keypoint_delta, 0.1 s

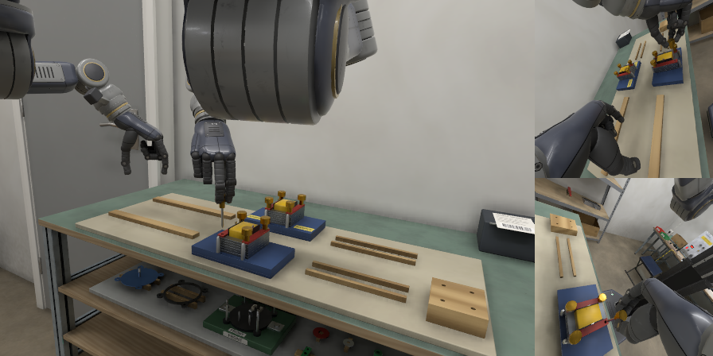R -75 184 629, 3 100 2, 24 1 -97, 10, tips 14 33 124, 24 56 125, 5 59 125, -10 43 56, -22 42 51. L -284 185 822, 0 100 0, -98 0 -21, 46, tips 15 -5 125, 15 -88 126, 7 -43 74, -10 -40 66, -22 -39 60. Base. Camera 329, 1 23 97, 100 -4 0

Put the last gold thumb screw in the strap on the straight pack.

R500504499503499491498499511t502520492i498489495m500490495r500500500l501500500 L500500500504500501496500499t500500500i500500500m500500499r500500499l500500500 B500500500
